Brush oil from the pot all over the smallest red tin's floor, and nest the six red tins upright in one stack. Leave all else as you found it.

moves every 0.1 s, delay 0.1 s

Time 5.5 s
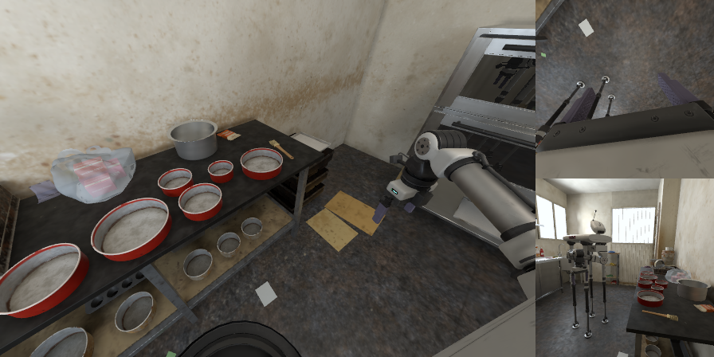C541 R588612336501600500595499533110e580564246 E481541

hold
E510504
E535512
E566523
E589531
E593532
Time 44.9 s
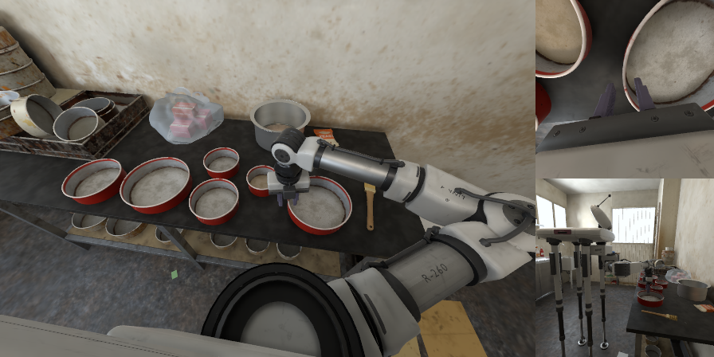C550 R513629330507600500600493502034e583567278 E508550

R500500500
hold
hold
hold
hold
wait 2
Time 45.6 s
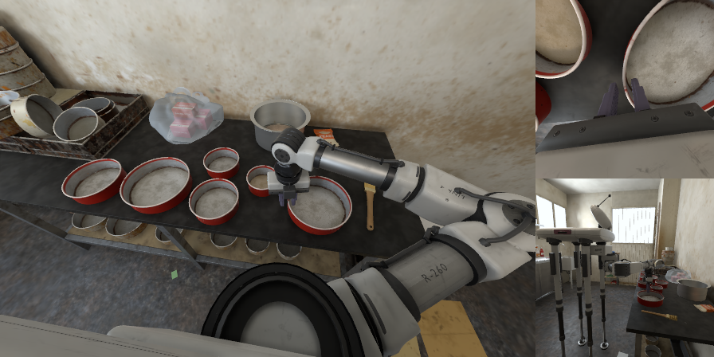C550 R513629330507600500600493502017e583567278 E508550

hold
hold
hold
hold
hold
R500487500
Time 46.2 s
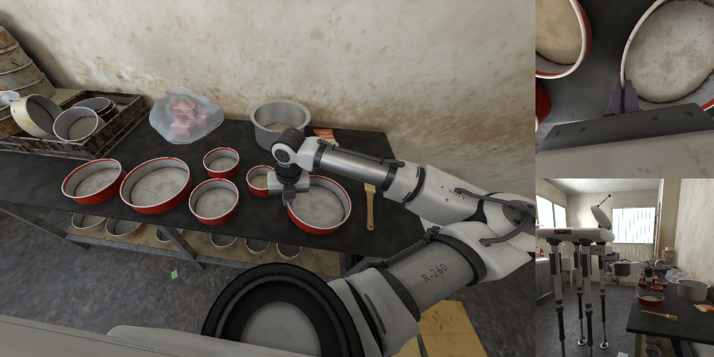C550 R513629330507600500600493502004e583567278 E508550

R500473500e499483497
R498460500500499500500
R492454499500498500500
R475465499500493499500
R458481498500489499500e480483535
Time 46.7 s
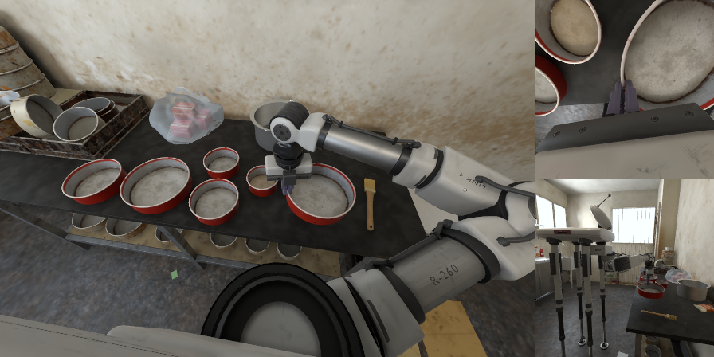C550 R510612330506600501600494505004e582560278 E508550

R449494497500486499500e474487543
R447499497500486500500e470491545
R447501497500486500500e467494545
R448501497500486500500e463494543
R449501497500485500500e461495540
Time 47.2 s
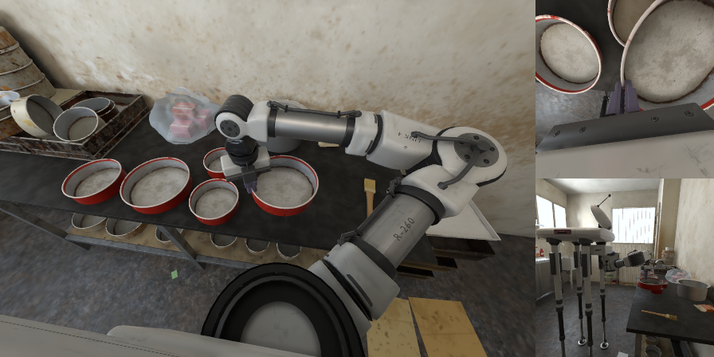C550 R483610329507600502595493530004e568554300 E508550

R449501498500485500500e459495537
R450501498500486500500
R451501499501486500500
R451501499501486500500
R452501499500486500500e453499524
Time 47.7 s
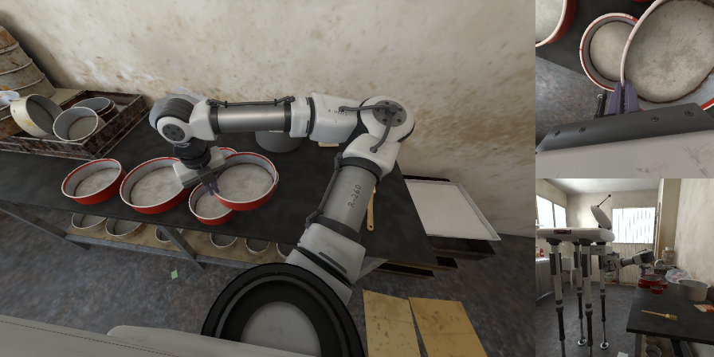C550 R456610328506600504584493554004e545552319 E508550

R452500499500486500500e454498520
R453500500501485500500e454499517
R453501500501485500500e454502515
R454501501501486500500e455503512
R454501502500486500500e455503509
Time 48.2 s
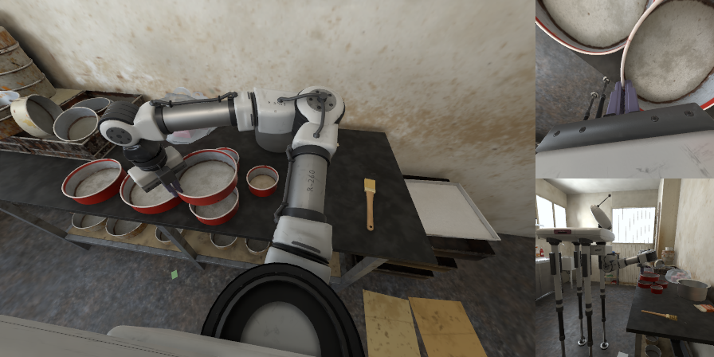C550 R430611327505600505566493575004e520552330 E508550

R454500502500486500500e456503506
R455501502501486500500e457504504
R456501503501486501500e458506502
R457501503501486501500e461506500
R461501504501488500500e464505498
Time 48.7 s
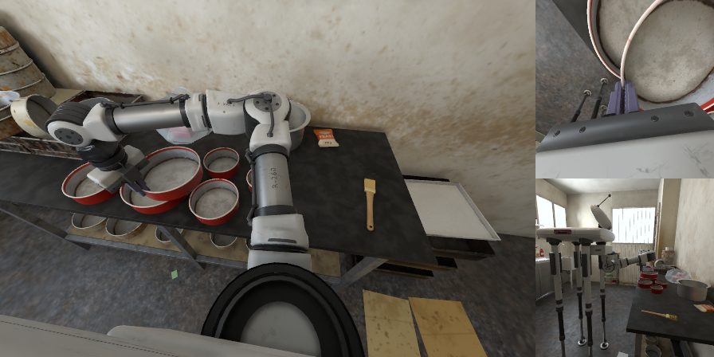C550 R406612329503600506544494590004e496555334 E508550

R471500504501491500500e472502497
R481499502501494500500e482500497
R490499501501497500500
R495499501500498500500
hold
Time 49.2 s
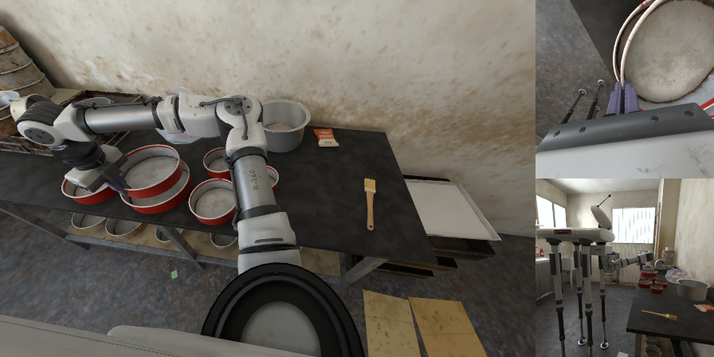C550 R394612330502600506532493594004e483556333 E508550

R500500500501500500500
R501500500
hold
R501500500
R502508499
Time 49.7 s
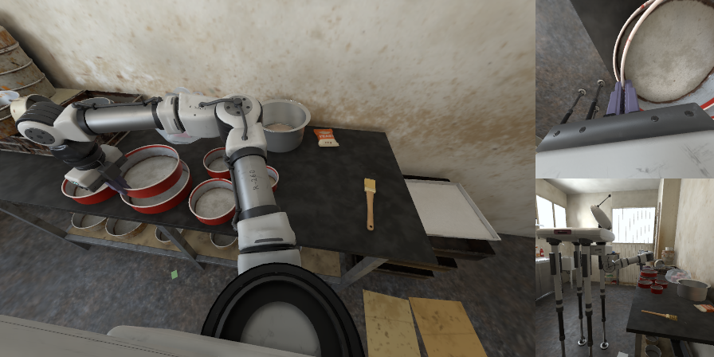C550 R394612330502600507532493595004e483557333 E508550

R503516498
R502522500
R502524501e501508502
R501521502
R501517502
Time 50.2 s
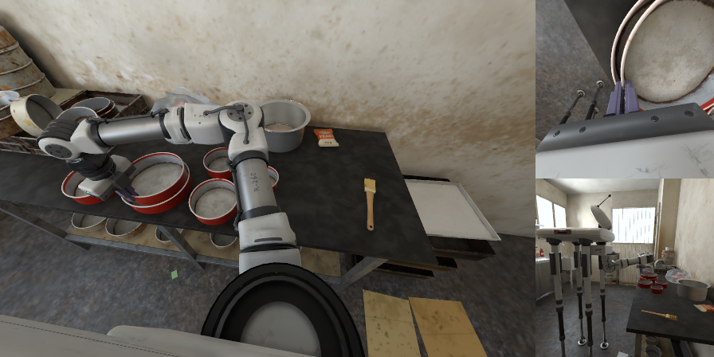C550 R395622330502600507532493595004e484561334 E508550

R500514501
R500511500
R500506500
R500503500500500500510
R500501500500500500505
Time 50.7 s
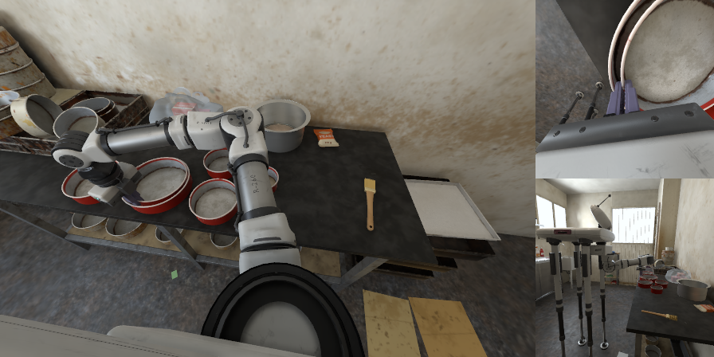C550 R395628330502600507532493595004e484564334 E508550

hold
hold
hold
hold
hold
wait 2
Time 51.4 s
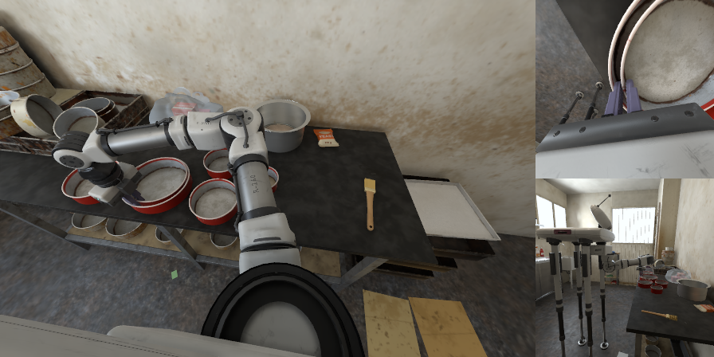C550 R395628330502600507532493595008e484564334 E508550

hold
R500490499
R498480499500500500526
R488477499500498500500
R476480501500495500500e477489493
R463486502500493500500
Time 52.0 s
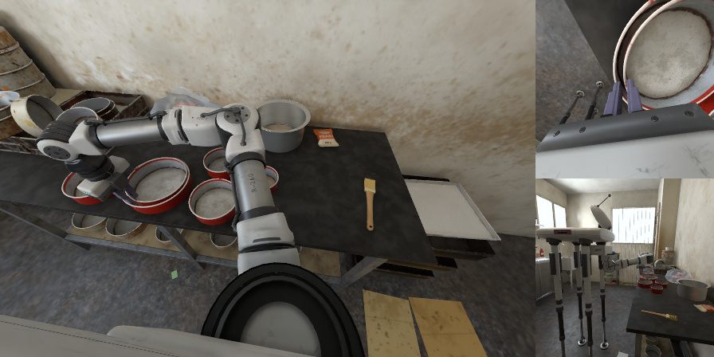C550 R391620330502600507530493595018e482562334 E508550

R454491503500491500500
R450494504500490500500
R449495505500489500500e452503479
R449495505500489501500e450502475
R449494504501490501500e449502469
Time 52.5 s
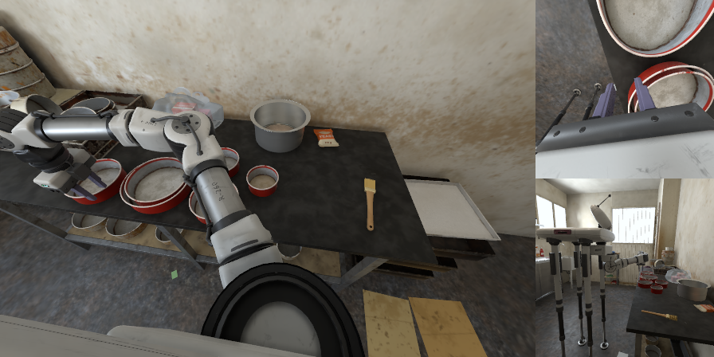C550 R367616332501600506512494599034e459562326 E508550

R452496504501491500500e449504463
R457498504501491500500
R471504503501494501500
R486511502501497501500
R496510503
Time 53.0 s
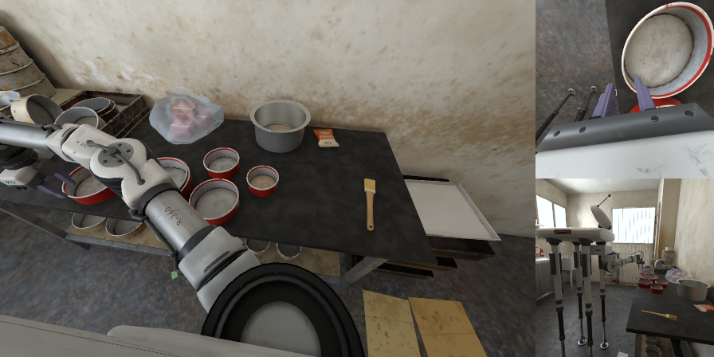C550 R346615333500600507498493600034e434565308 E508550

R498505501
R499502500
hold
hold
hold
R500507500
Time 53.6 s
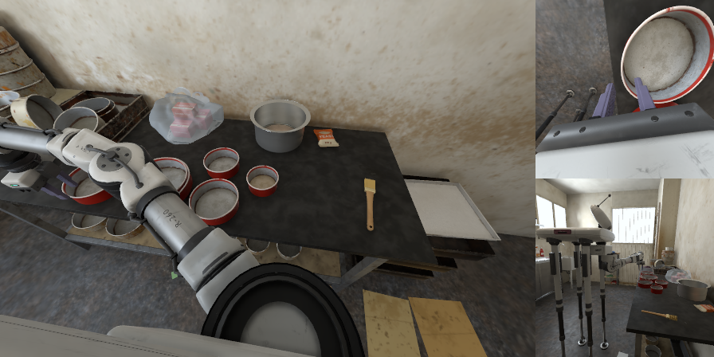C550 R345618334500600507498493600034e433566307 E508550

R500514500
R500520500
R500521500
R500518500
R500514500
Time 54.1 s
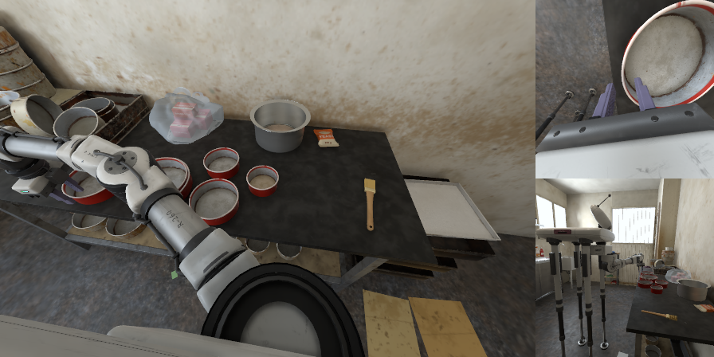C550 R345625334500600507498493600034e433570308 E508550

R500507501
R500503501
hold
R500500499500500500466
hold
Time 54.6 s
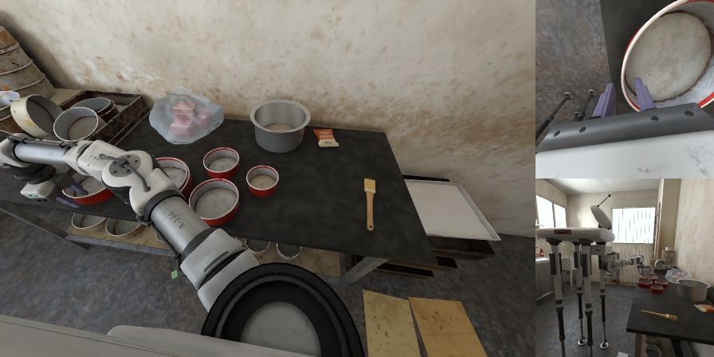C550 R345629334500600507498493600034e433572308 E508550

hold
hold
hold
hold
hold
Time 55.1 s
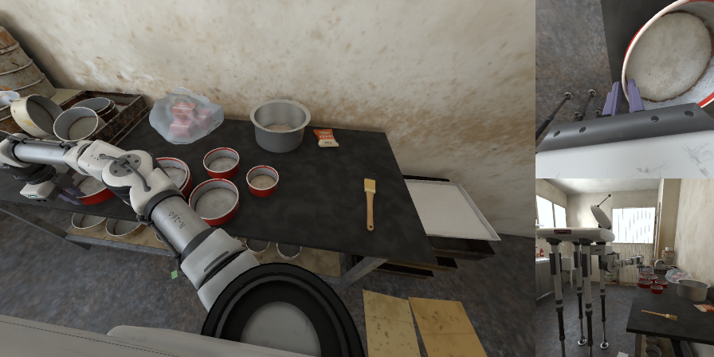C550 R345629334500600507498493600006e433572308 E508550

hold
hold
hold
R500489500
R500476500
R500462500e497479495
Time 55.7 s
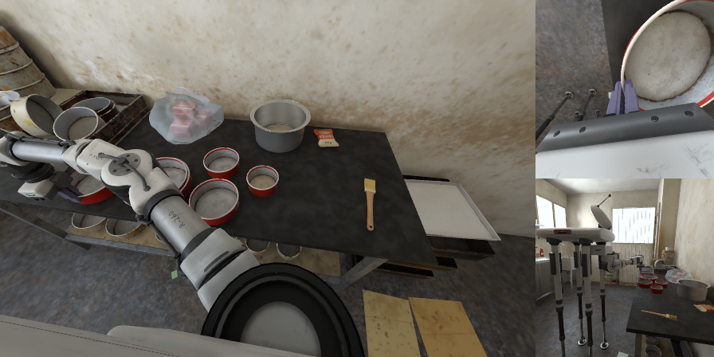C550 R345626334500600507498493600004e434572308 E508550

R503455500500501500500e498474495
R514461500501505500500
R528475500501509500500
R538489501500512500500
R542498500499513500500
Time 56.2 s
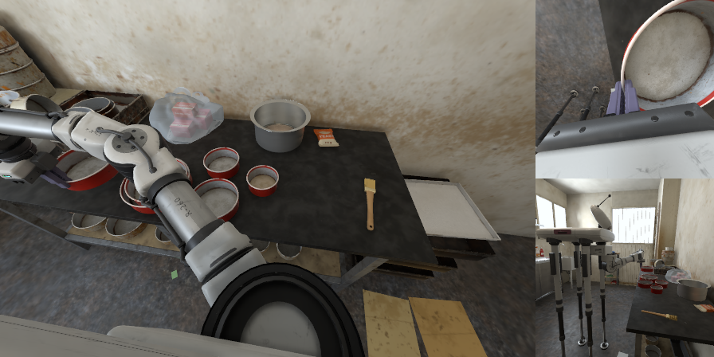C550 R353608334500600508507492599004e440561312 E508550

R543502500500513499500e544494528
R543503500500514499500e543492523
R543503501500514500500
R543503502500514500500
R541503502500513499500
